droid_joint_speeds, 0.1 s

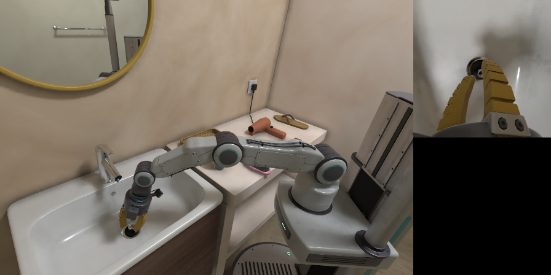R joints -6 76 43 45 -54, 708 67 757, 27 3 -96, 84 -50 22, 31. Torso joints 446. Camera 465 612 1446, -1 -87 -49, -100 -3 7

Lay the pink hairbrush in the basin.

[0.00, -0.45, 0.65, -0.27, 0.05, 0.37, 0.000]
